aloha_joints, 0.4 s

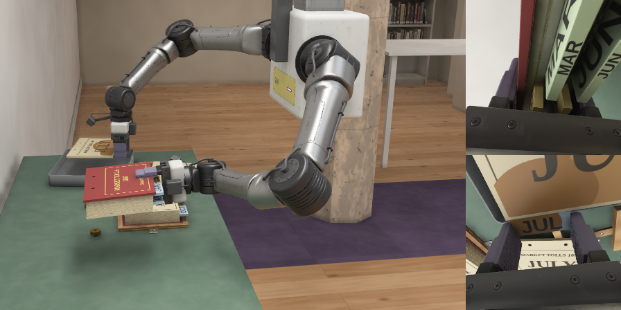R joints 88 51 -119 93 87 -59 54, 522 -340 898, 0 0 -100, -19 -98 0, 61. L joints 39 53 -80 122 -42 -69 9, 501 219 980, 100 -2 -7, -7 0 -100, 47. Torso joints 402. Base. Camera 607 1696 1519, -21 -93 -30, -98 21 2
[0.681, 0.922, -1.396, 2.134, -0.733, -1.203, 0.159, 0.50, 1.543, 0.890, -2.081, 1.623, 1.517, -1.037, 0.945, 0.65, 0.402, 0.000, 0.000, 0.000]

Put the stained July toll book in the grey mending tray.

[0.679, 0.920, -1.395, 2.128, -0.758, -1.204, 0.168, 0.08, 1.430, 0.790, -2.086, 1.416, 1.544, -0.939, 0.850, 0.55, 0.403, 0.000, 0.000, 0.000]
